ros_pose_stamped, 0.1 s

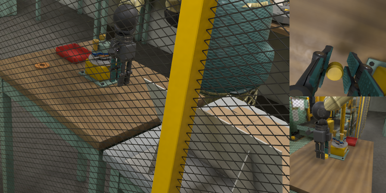R 745 4 74, 0 -1 -100, -9 -100 1, 31. Camera 1785 897 726, -71 -53 -46, -64 76 12
pose: {position: {x: 0.7447, y: 0.0037, z: 0.0740}, orientation: {x: 0.999, y: -0.044, z: -0.001, w: 0.003}}
gripper: {position: 0.0309}

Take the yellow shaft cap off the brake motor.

pose: {position: {x: 0.7466, y: 0.0083, z: 0.0307}, orientation: {x: 0.999, y: -0.044, z: 0.002, w: 0.001}}
gripper: {position: 0.0005}
